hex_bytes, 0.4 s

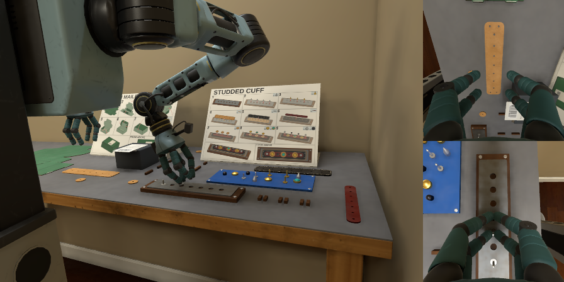R -89 248 747, 39 91 -17, -40 0 -92, 0, tips 19 -6 130, 19 7 130, -19 8 131, -19 -9 131. L -463 168 987, 1 100 0, 40 0 92, 43, tips 19 29 131, 19 -29 131, -19 -29 131, -19 30 131. Base. Camera 293, -1 20 98, 100 6 0

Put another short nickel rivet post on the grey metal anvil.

7E780283C800800800FFF8008008008008008008008008008008008008008008008008008009D8800800800800800800800800800800800800800800800
